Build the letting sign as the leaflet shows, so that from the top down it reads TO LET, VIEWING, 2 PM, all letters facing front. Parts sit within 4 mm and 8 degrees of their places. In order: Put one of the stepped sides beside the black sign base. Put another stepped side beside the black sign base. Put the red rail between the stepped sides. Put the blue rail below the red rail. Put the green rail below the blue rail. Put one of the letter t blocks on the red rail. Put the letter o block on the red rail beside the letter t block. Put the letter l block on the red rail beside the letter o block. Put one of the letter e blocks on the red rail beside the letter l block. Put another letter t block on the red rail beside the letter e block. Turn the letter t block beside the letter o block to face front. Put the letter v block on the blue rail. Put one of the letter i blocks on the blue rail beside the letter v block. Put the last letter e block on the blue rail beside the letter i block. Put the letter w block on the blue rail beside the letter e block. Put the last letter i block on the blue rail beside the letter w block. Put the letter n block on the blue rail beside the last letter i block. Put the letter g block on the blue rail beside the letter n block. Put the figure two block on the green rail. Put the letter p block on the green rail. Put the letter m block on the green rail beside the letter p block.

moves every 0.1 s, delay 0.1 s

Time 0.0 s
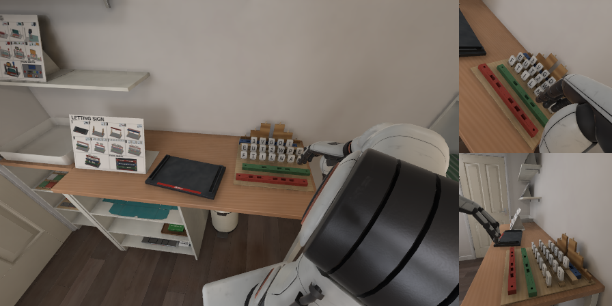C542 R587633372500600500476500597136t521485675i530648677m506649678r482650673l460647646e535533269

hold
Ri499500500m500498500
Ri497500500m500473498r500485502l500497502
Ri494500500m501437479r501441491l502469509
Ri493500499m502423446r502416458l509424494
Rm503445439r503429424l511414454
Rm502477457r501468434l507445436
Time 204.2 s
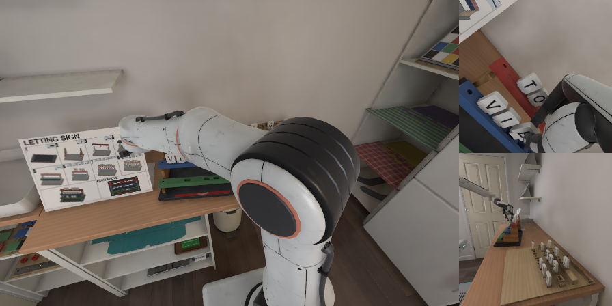C542 R463621394538590520489482598000t522551676i523580678m509564592r486560582l470558574e522535284

R503499500
hold
hold
hold
R500500501498499500500
R499501503496498500500
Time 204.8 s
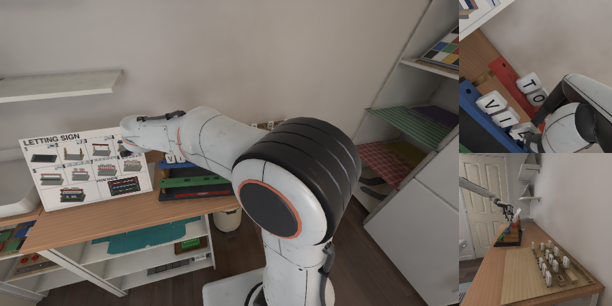C542 R464621394538590520489483598000t522551676i523580678m509564592r486560582l470558574e522535284

R499502505495497500500
R499503503496497500500
R500503501
R501504500499500500500
R502505500
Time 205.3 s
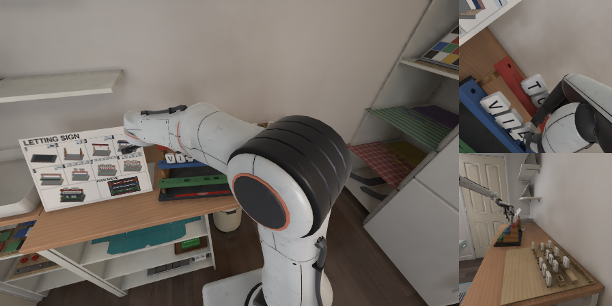C542 R463623396538591516485489598000t522551676i523580678m509564592r486560582l470558574e521536286

R502505500
R501505499
R501504499
R501502499
hold
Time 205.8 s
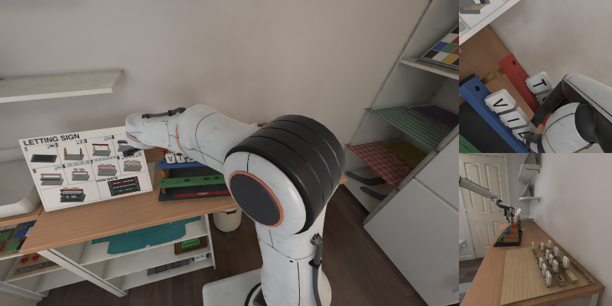C542 R463626396538591515486490598000t522551676i523580678m509564592r486560582l470558574e520536287

hold
Rt500505499i501495499
Rt500502499i500498499
Rt500499500i500501500
hold
Rt501498500i500502500
R501497499t500498500i499502500
R502488499t500496500i499504500
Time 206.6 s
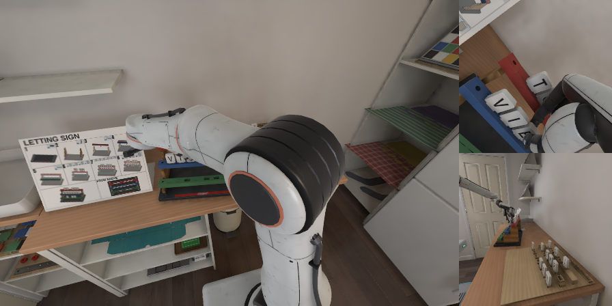C542 R463626396538591515486490598003t522548677i523582678m509563592r486560582l470558574e520536287

R502476499t500497500i499505500m500500502r500499501l500500501
R504463500500499501500t500499500m500500503r500497504l501497504
R508456503500499502500i500502500m500496507r500496505l501496505
R516456513500499503500m500498507r500499509l501497505
R524462524500499503500m500500504r500500507
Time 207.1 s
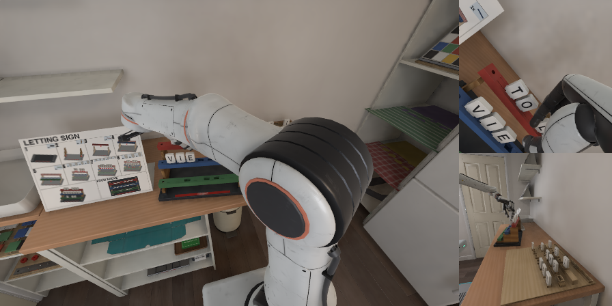C542 R466607398535592516485489598006t522546677i522586678m509560598r486556588l470554579e525535283

R531476533499500503500m500500503r500501505l501500503
R535487538500499503500m500500503r500500503
R536498541500499504500m500499504l500500502
R536503541501499504500l500501502
R537506540501499504500m499501503
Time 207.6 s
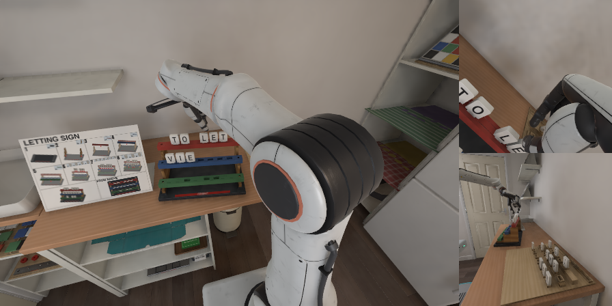C542 R483602418529595514484490598006t522546677i522586678m509561603r486557594l470554583e527535288

R538507538501499504500l500501502
R540507536501498504500
R542508535502498504500
R544507532502499504500
R546508530502499504500
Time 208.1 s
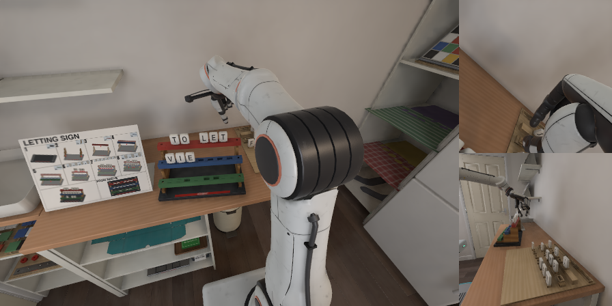C542 R504606438522596515481489598006t522546677i522586678m508562605r486557594l469555585e529538298

R546509526501499504500
R549509525501499504500
R549509522501498505500
R550509521501498505500
R551509521502499504500
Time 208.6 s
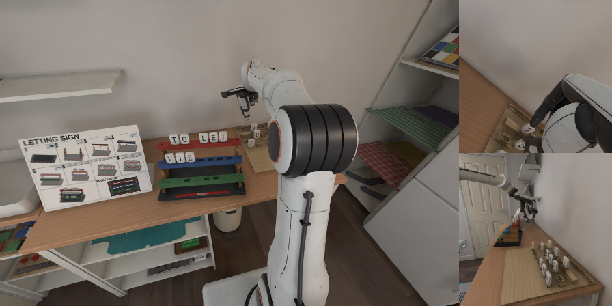C542 R529611452514598515479488597006t522546677i522586678m508562605r486557594l469555585e536542308

R550510521501499504500
R548509521501499504500
R549509523501499504500
R548509523501499504500
R549509524501499504500
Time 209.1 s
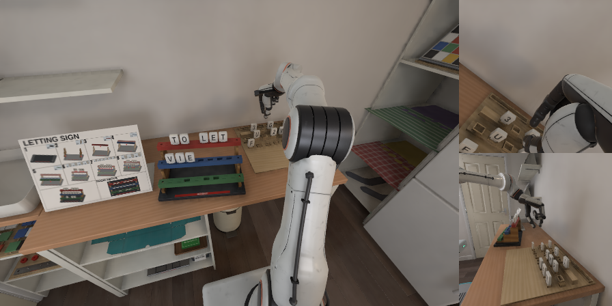C542 R553615463507599516477486596006t522546677i522586678m508562605r486557594l469555585e543548319

R547510524501499504500
R546513524501499504500
R543521523502499503500
R539528520502499503500
R530536515501499503500
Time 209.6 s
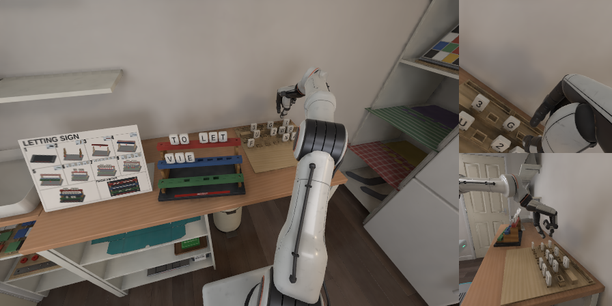C542 R579626478499599516475484596006t522546677i522586678m508562605r486557594l469555585e560570339

R520539511501500503500
R510535506502500502500
R504527502
R500513499
hold
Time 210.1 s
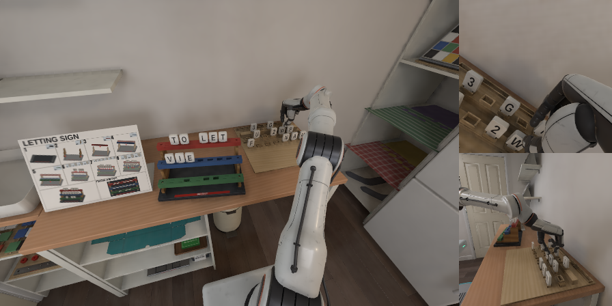C542 R585642481495598517475482595006t522546677i522586678m508562605r486557594l469555585e564579343

hold
R499499499500500500500
hold
hold
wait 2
R498498498
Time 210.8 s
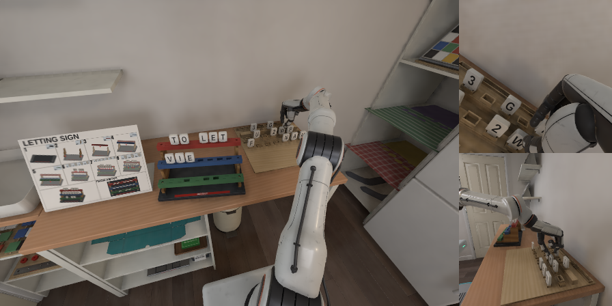C542 R585642481495598517475482595006t522546677i522586678m508562605r486557594l469555585e564579343

R497498498
hold
hold
hold
R499510498t499504500i500495500
R499520498t499505500i500494500
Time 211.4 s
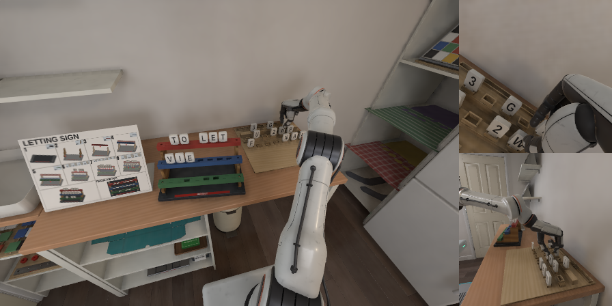C542 R584642481495598517475482595006t522546677i522586678m508562605r486557594l469555585e564579343

R499520498i501494500
R500511498t500504500i501494500
R500504498t501502499i501496499l501500499
Rt501506498i501493497m500500496r500501496l501501497
Rr500500496l501501496
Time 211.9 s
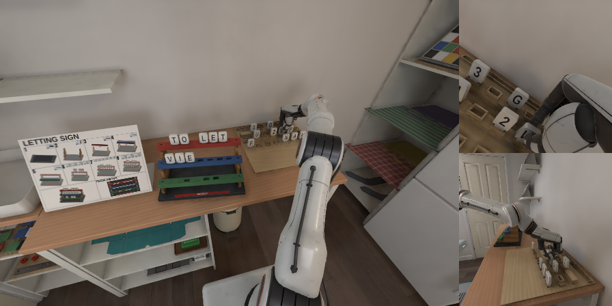C542 R584650481495598517475482595000t521550677i523580679m508562605r486557594l470555584e564579343

R499499499t501508498i501493498m501500495r500500496l501501496
Rm501500495r500500496l501501496
Rr500500496
Rm500500496r500501496l500501497
R499497499m500500496r500501496l500501497
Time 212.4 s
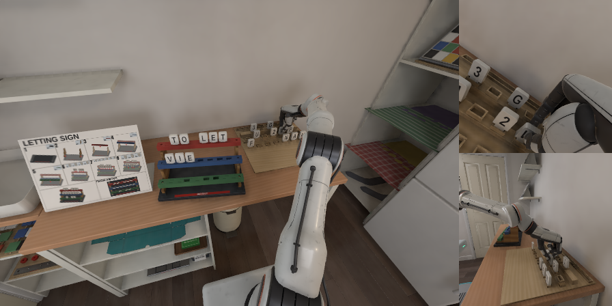C542 R584650481495598517475482595000t521551676i523580679m509562597r486557587l470557578e564579343

R499489499
R499477499500500499500m500501496r499501497l500501497
R498462498501501497500
R495453496501502495500
R490447492501502494500r500502499
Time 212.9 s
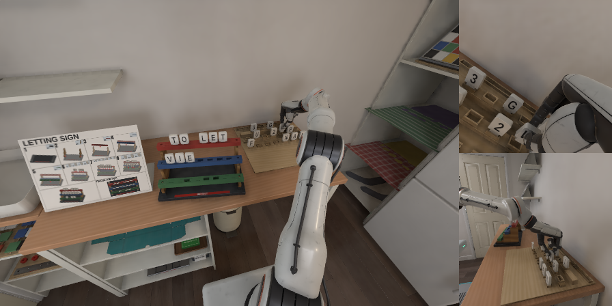C542 R584642481497598518475482595000t521551676i523580679m509563592r486559582l469559574e563577342

R485449488501502494500
R478450483501502494500
R471456479501502494500
R465467474501502494500
R459476469500502495500
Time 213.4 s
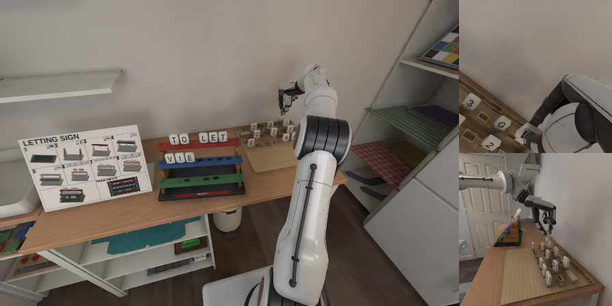C542 R574614473509597521478482596000t521551676i523580679m509563592r486560581l469559574e551555327

R456484466500502495500
R455488465500502496500
R455490465499502497500
R456489467499501497500
R456488467499501497500
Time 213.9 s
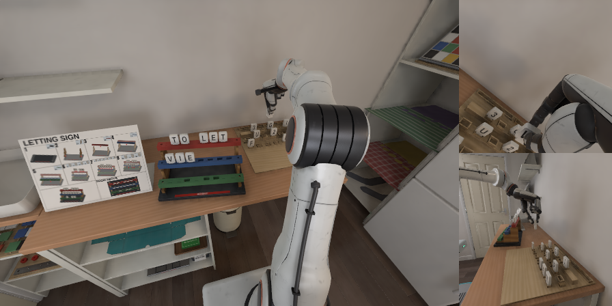C542 R553606457517596522481481596000t521551676i523580679m509563592r486560581l469559574e541542309

R456487466
R458486467499501499500
R457485467499502500500
R458485467498502501500
R458486467
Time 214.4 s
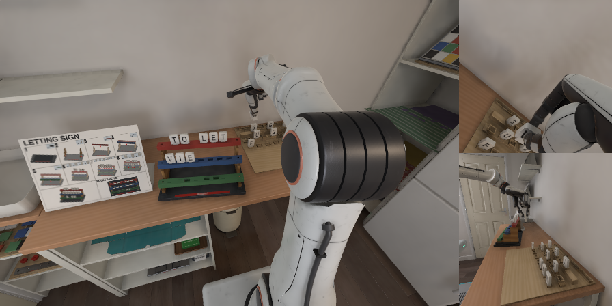C542 R528598438521595522483481597000t521551676i523580679m509563592r486560581l469559574e535535288

R457488467498501502500
R457490466498501503500
R458492467498501503500
R458493467498500504500
R457496466498500505500
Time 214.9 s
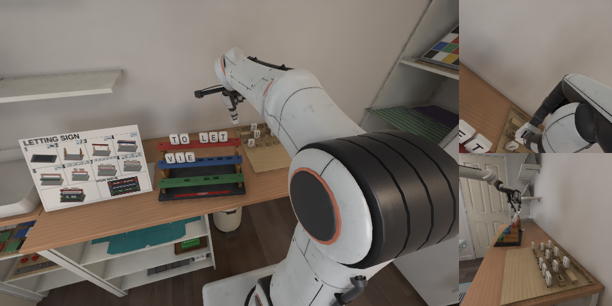C542 R505593420517596521486481597000t521551676i523580679m509563592r486560581l469559574e535533275

R457499466498500505500t502507499
R458506467498500505500
R460513468498500506500
R465526472497500507500
R473537478497500507500
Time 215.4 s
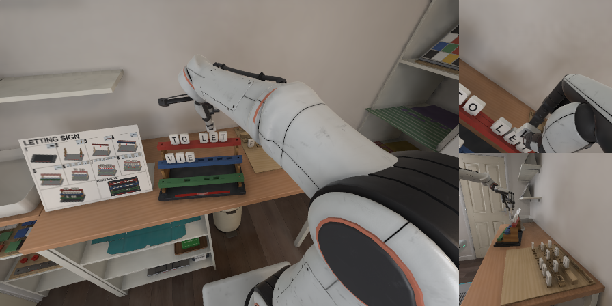C542 R482596402508598520488481597000t522551677i523580679m509563592r486560581l469559574e538533268

R482547484498500507500
R490547490499500506500
R496539495499500505500
R499531498499499504500
R501516499
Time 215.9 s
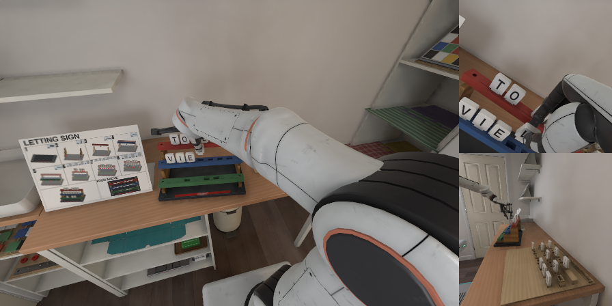C542 R474617396500598518490482598000t522551677i523580679m509563592r486560581l469559574e538533269

R501504499499500501500
hold
hold
hold
hold
R502500501
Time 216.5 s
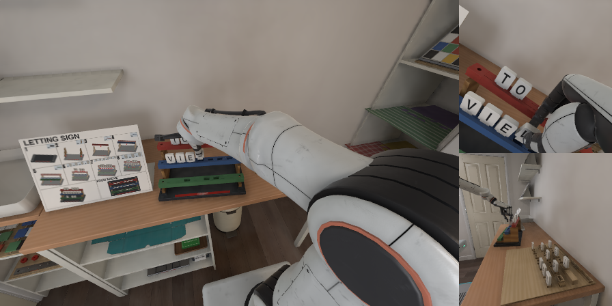C542 R474621396498599517490483598000t522551677i523580679m509563592r486560581l469559574e537533270

R503500501
hold
hold
hold
R501500501499500500500
R500501504494500499500
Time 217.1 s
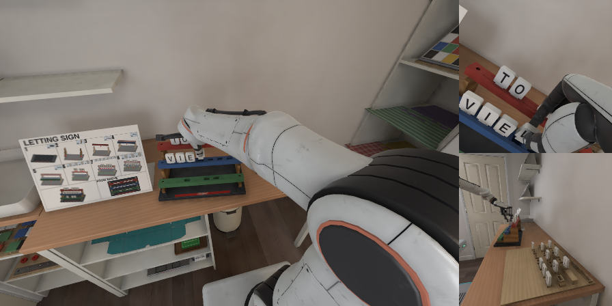C542 R475621396498599517490483598000t522551677i523580679m509563592r486560581l469559574e537533270

R500503505490499499500
R499504504492499500500
R500504501497499500500
R501504499
R501505499
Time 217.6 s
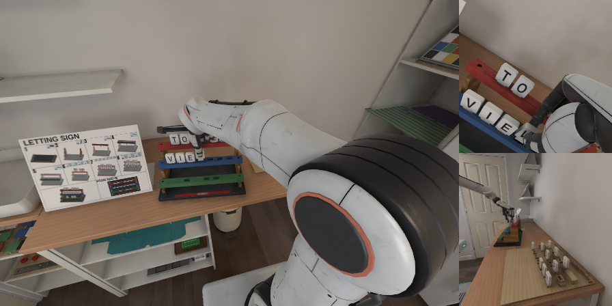C542 R474624397499600506488494599000t522551677i523580679m509563592r486560581l469559574e534533275

R501505500
R501505500
R501505499
hold
hold
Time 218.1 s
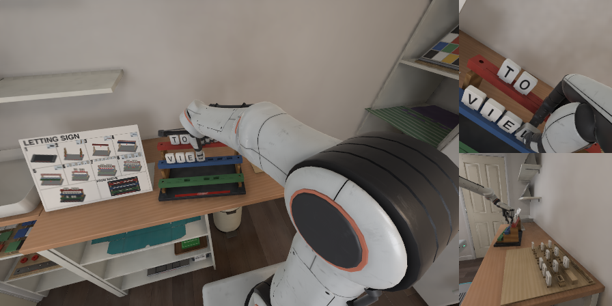C542 R474626397499600506488494599000t522551677i523580679m509563592r486560581l469559574e534533276

R501499500
hold
hold
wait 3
Rt500504499i500497499
Rt500501500i500499500
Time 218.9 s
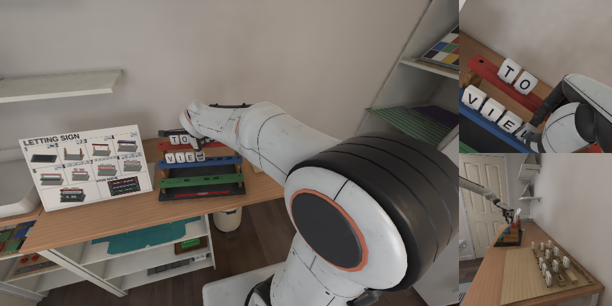C542 R474626397499600506488494599000t522551677i523580679m509563592r486560581l469559574e534533276

Rt500499500i500501500
Rt500498500i500502500
Rt500498500i500502500
R501497499t500497500i499503500
R501488499t500496500i499505500m500498504r500498504l500499502
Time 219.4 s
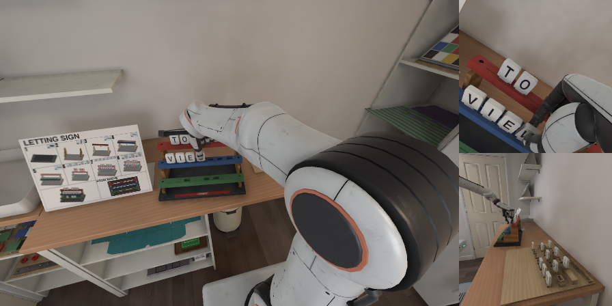C542 R474626397499600506488494599003t522548677i523582679m509563592r486560581l469559574e534533276

R501476498t500498499m500498506r500497505l499500505
R504463498500500499500t500500499m500500504r500496506l501498507
R508454501m500500503r500497505l500499504
R518456508499500498500m499500503r500500503l500500502
R529463515499500498500i500500499r500500503l500500502
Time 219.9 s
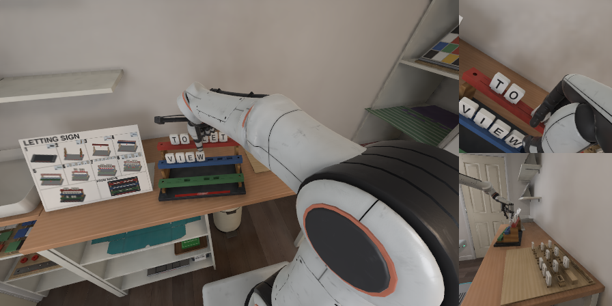C542 R476609398499600507488493599006t522546676i522587679m510562598r486556589l469557580e536533272

R539477522500500497500m500500503r500500503
R544492526501500497500m500500503r500500503
R546502529501500496500m500500503r500501502l501499502
R546507529502500495500m500500503r500501502
R545510529503500494500m500500503
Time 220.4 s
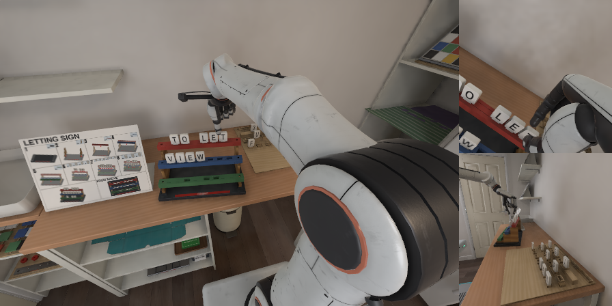C542 R496602409504600506487494599006t522547676i522587678m509561602r486556593l469557583e535533275

R544510529503500494500l501499501
R543509530503499494500
R543510531503499494500
R542509532503500494500
R542509533503500494500
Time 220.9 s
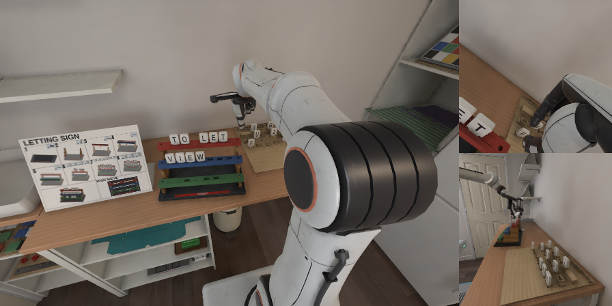C542 R519607426514599510485492599006t522547676i522587678m509561605r486557594l470555584e535534286

R540509533504499494500
R540510533504499494500
R541510534504499495500
R539509534504499495500
R539509534504499495500
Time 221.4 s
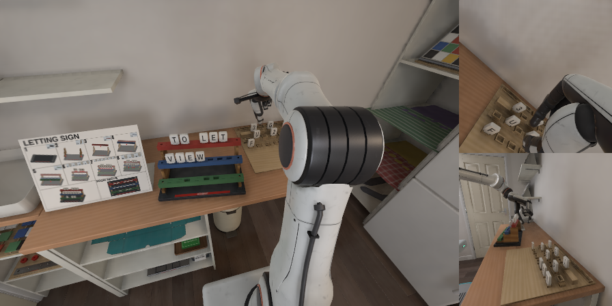C542 R544613446523596514482490598006t522546676i522587678m509561605r486557594l470555584e538540305

R539509535504499495500
R539509537504499495500
R538508537504499496500
R538508537504499496500
R537509538504499496500
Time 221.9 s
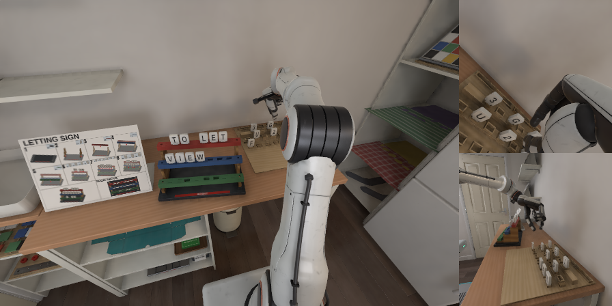C542 R565617467530593519479487597006t522547676i522587678m509561605r486557594l470555584e544551323

R535510538503499497500
R536511539503499497500
R533513536504499497500
R531516534504499497500
R528524531
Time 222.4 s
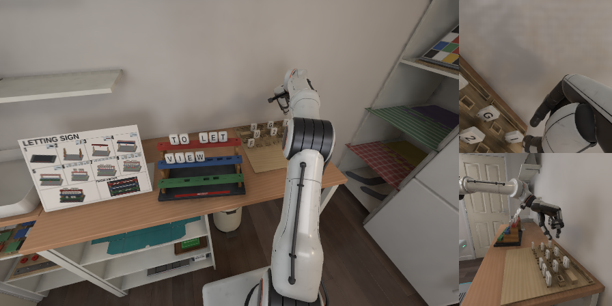C542 R584624487534591522477485596006t522546676i522587678m509561605r486557594l470555584e553572342

R524532527503499499500
R515533518
R508527509
R502515504
hold
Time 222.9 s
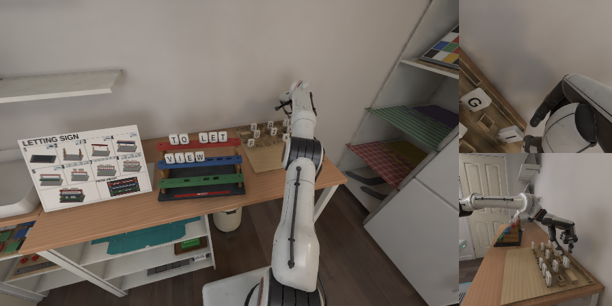C542 R593639497535590524476484596006t522546676i522587678m509561605r486557594l470555584e557590350

hold
hold
hold
hold
R498499498
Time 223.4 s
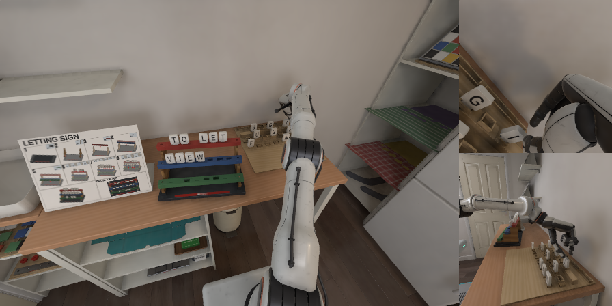C542 R593639498535590525475483595006t522546676i522587678m509561605r486557594l470555584e557589350

R497498497
hold
hold
hold
R500511499t500503500i500498500
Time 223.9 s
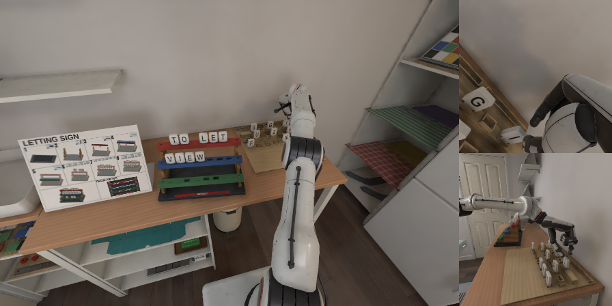C542 R593639497535590525475483595006t522546676i522587678m509561605r486557594l470555584e557588350

R501521500t500504500i500496500
R501520500t500504500
R500510499t499504500i500496500
R499503498t499504500i500496500
Rt500499500
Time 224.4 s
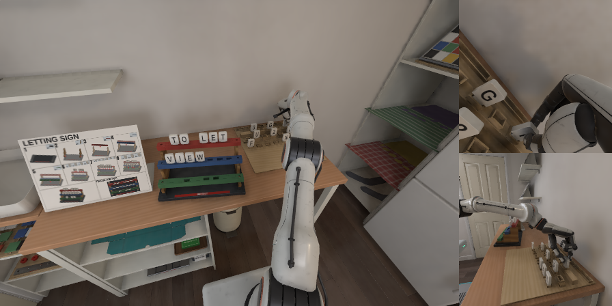C542 R593647498535590525475483595000t521551677i522582678m509561605r486557594l470555584e557589350

Rt501502499r500501499
Rt501506498i501495498m500500496r500500496l500500497
Rm500499495l501500496
Rt501507498i501495498m500500495r500500496
Rm500500495r500500496l501501496
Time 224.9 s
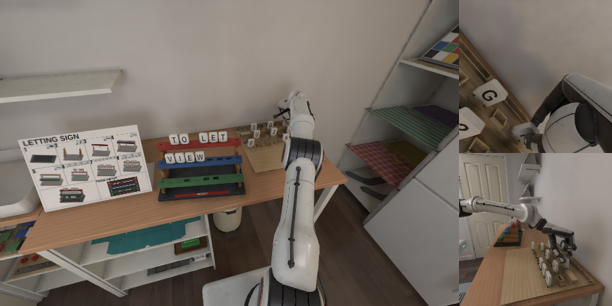C542 R593647497535590525475483595000t521552676i523581678m509561600r486557590l470555581e557589350

R499497499m500500495r500500496
R499488499t501506499m500500496r500500496l500501497
R499477498m500500496r499501496l500501497
R495463494501501498500
R489455489501501496500m500501497r499501497l500501498
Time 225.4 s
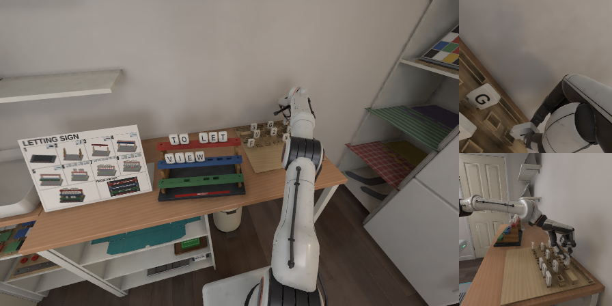C542 R592639497536590525476483595000t521552677i523581678m509562594r486557584l470557576e556586349

R480455481501501496500
R474462475501502496500m500501498r500502498l500501498
R467469469501502495500
R462475465500502495500
R460481462499502496500
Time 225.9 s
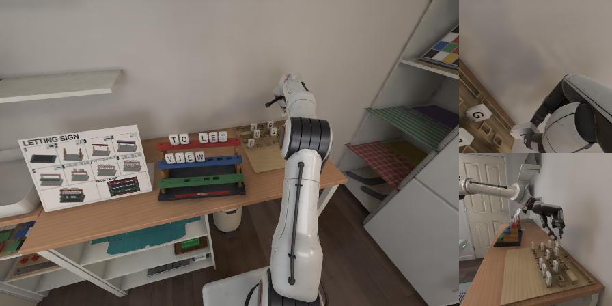C542 R579620484544585527477481596000t521552677i523581678m509563592r486559582l469559574e546560333

R459485460499502497500
R460487459499502497500
R462489458499503497500
R463490457499503497500
R464490456
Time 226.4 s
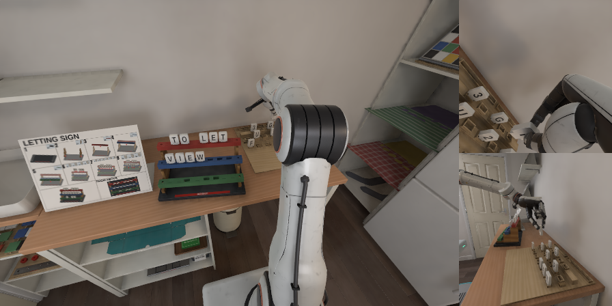C542 R558613462550582527480481596000t521552677i523581678m509563592r486559582l469559574e537543311

R466491455498502499500
R467491453498503499500
R469492454
R470493453497502501500
R469494453
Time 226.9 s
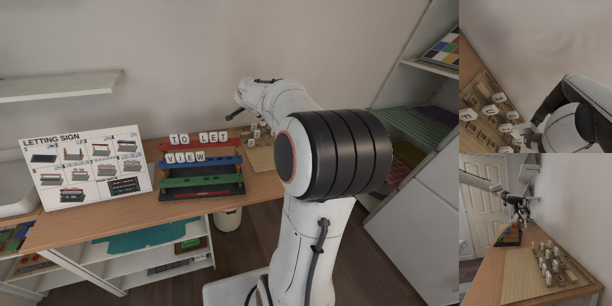C542 R541608437552582525482481597000t521552677i523581678m509563592r486559582l469559574e534535290

R468494454498502502500
R466495456498502502500
R463495459497502502500
R459496462497502503500
R457497466497502504500
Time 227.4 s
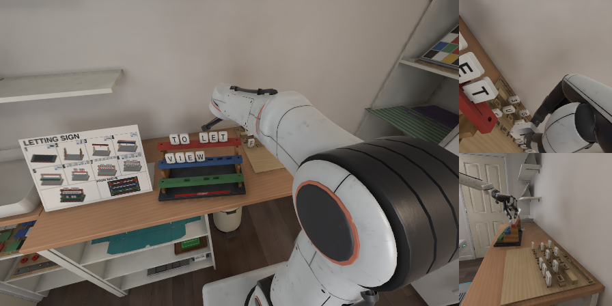C542 R522605414550584524485481597000t521552677i523581678m509563592r486559581l469559574e536533273

R453498470498502504500
R451499475498501504500
R450504479497501505500
R450509482497501505500
R455520485498501505500t502506498r499501500
